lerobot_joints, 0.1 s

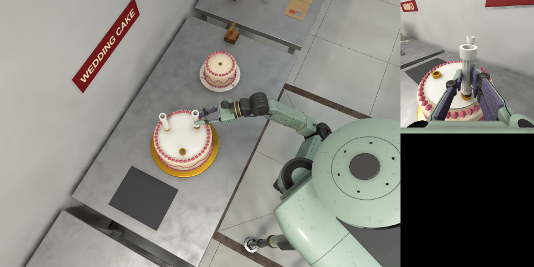R joints 81 56 -69 139 -88 54 -11, 653 93 989, 51 82 -26, 85 -53 2, 19. Torso joints 607. Base. Camera 235 362 2097, 31 -20 -93, -63 -78 -4
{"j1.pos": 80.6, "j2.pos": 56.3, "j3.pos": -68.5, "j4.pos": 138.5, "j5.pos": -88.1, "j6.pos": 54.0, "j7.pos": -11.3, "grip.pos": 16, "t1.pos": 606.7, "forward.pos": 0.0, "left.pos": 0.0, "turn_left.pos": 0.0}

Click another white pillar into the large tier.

{"j1.pos": 81.9, "j2.pos": 54.6, "j3.pos": -70.9, "j4.pos": 138.9, "j5.pos": -89.2, "j6.pos": 54.0, "j7.pos": -12.8, "grip.pos": 0, "t1.pos": 606.7, "forward.pos": 0.0, "left.pos": 0.1, "turn_left.pos": 0.0}
